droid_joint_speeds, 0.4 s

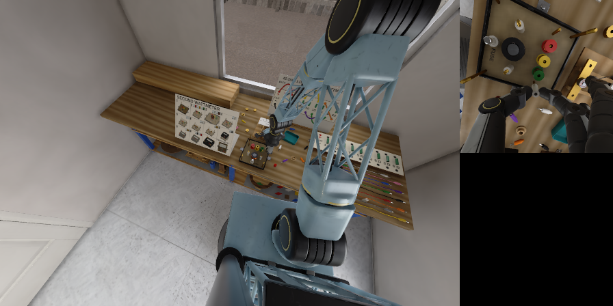R joints -5 37 5 130 -19 9 20, 560 81 830, 9 1 -100, 99 12 9, 10, tips 0 -19 176, 30 100 174, 0 14 178, -30 100 173. Torso joints 529. Base. Camera 5 216 1663, 48 10 -87, 20 -98 0

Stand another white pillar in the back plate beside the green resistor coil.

[-0.02, 0.05, -0.03, -0.01, 0.00, -0.05, 0.00, 1.00, 0.000, 0.000, 0.000, 0.000, 0.000, 0.000, 0.000, 0.000, 0.000, 0.000, 0.000, 0.000, 0.000, 0.000, 0.000, 0.000]
